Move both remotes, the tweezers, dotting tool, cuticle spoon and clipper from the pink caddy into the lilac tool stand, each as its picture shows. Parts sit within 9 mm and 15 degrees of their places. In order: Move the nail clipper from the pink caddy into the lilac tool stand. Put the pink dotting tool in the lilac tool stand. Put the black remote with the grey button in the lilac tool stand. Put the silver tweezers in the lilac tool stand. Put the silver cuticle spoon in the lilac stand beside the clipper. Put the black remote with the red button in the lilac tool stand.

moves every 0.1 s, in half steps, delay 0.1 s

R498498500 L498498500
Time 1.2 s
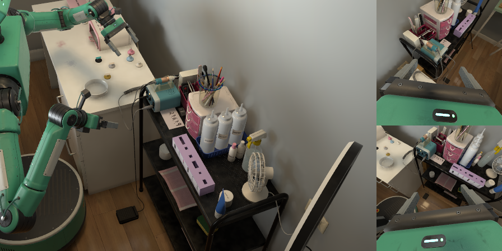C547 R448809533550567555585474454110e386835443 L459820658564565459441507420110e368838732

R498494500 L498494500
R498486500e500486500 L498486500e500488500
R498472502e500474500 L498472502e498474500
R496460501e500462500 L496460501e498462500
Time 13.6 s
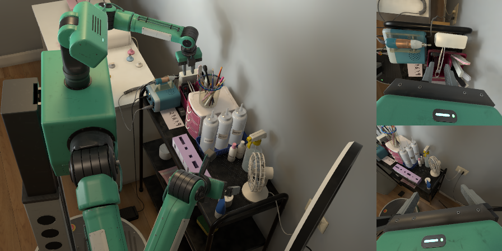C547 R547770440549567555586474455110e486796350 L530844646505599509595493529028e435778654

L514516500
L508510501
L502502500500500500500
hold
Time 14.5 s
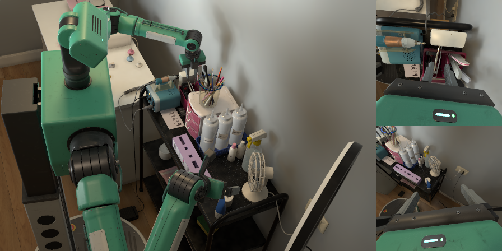C547 R547770440549567555586474455110e486796350 L533848645504600509596493528028e438782653

L503532476500502500500
L505534477
L505534482500502500500
L501532490
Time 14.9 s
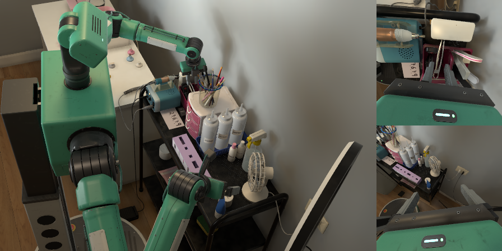C547 R547770440549567555586474455110e486796350 L534854641504600508596494527028e441786651

L501530496
L500530500
L498528502
L498520502
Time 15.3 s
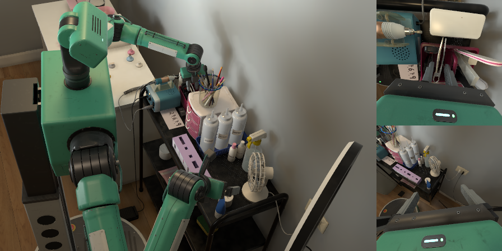C547 R547770440549567555586474455110e486796350 L534862640504600508596494527028e441789650

L500512502
hold
L498500500
L498498500500500500473
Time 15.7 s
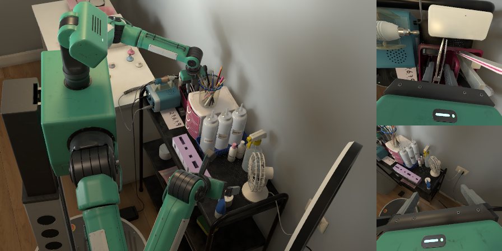C547 R547770440549567555586474455110e486796350 L534864640504600508596494527028e442790650

hold
hold
hold
hold
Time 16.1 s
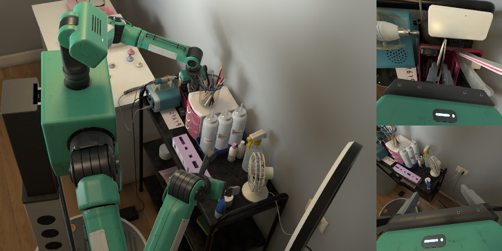C547 R547770440549567555586474455110e486796350 L534864640504600508596494527014e442790650

hold
L498484498
L500470500
L498454500
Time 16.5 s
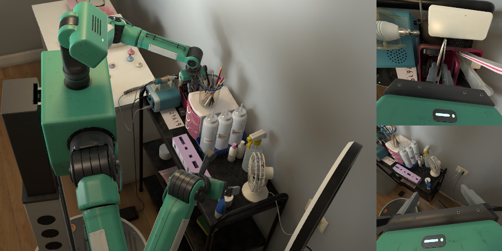C547 R547770440549567555586474455110e486796350 L534862640504600508596494527014e442789650

L494442497
L486424496500500498500
L475416490501498496500
L458428468504488488500
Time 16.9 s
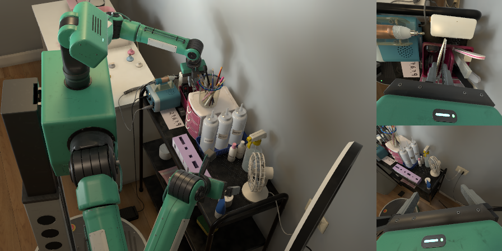C547 R547770440549567555586474455110e486796350 L533849640505599509596492527014e438782653

L445452444505478479500
L436470424507472469500
L432482411505468464500
L439490402501464468500
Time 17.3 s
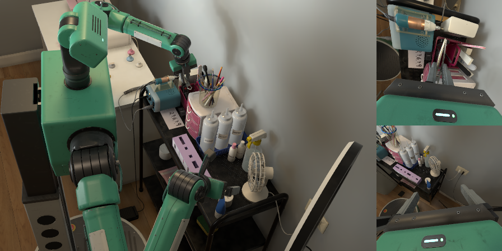C547 R547770440549567555586474455110e486796350 L521839627522596516587474542014e423772656

L454494396496462473500
L475498393489462478500
L490502387482462483500
L505506380473462490500e563598471
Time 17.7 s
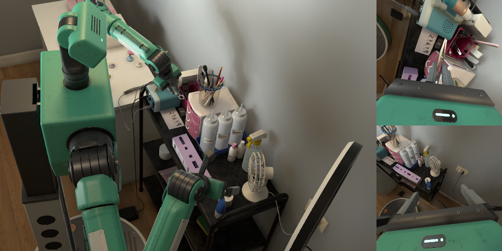C547 R547770440549567555586474455110e486796350 L513838604535592520565461566014e426781654

L518508375469462493500e577608456
L524510372467462493500e579612443
L524510372467462493500
L524510372464462495500
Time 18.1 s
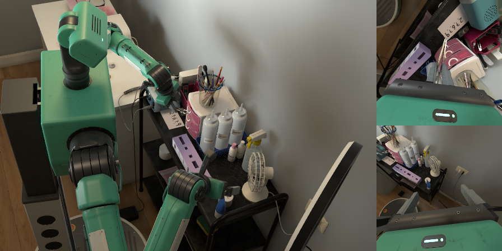C547 R547770440549567555586474455110e486796350 L517840577536593509540476588014e443805642

L524510374464462495500
L524510374467462493500
L526510376469462493500
L529510383473464488500
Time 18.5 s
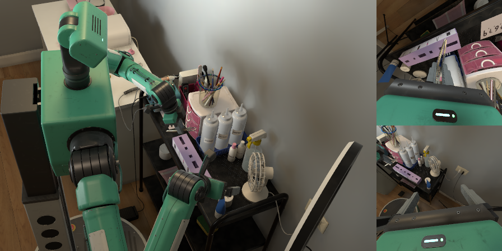C547 R547770440549567555586474455110e486796350 L523842549539592496512499599014e455826621

L532514391480466481500e529566397
L538520406492466475500e526554403
L542524419503466468500e524544402
L542526433514466462500e521534408
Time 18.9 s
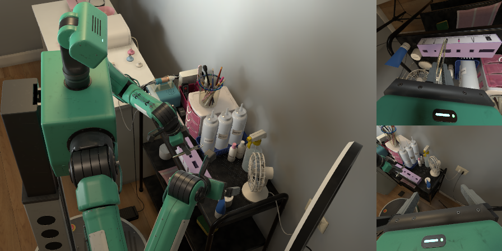C547 R547770440549567555585474455110e486796350 L533847524556583501483510598014e461839598

L542524445522468459500e522524414
L534520458521474463500e522516428
L527516467518480470500
L517512480513488480500
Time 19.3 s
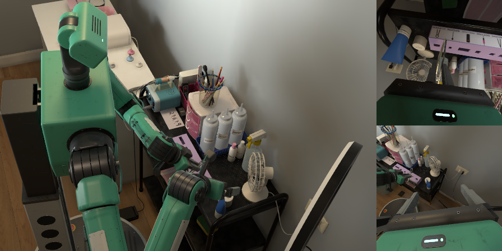C547 R547770440549567555586474455110e486796350 L540851514572565524466503594014e466843582

L510506489508492487500
hold
hold
hold
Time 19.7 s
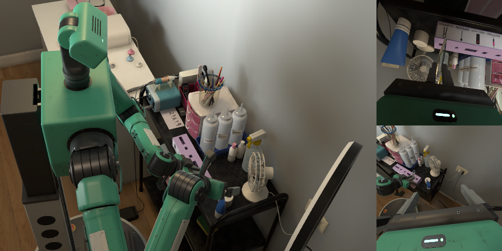C547 R547770440549567555586474455110e486796350 L543853512575558531461502592014e466843579

hold
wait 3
L497500504
hold
hold
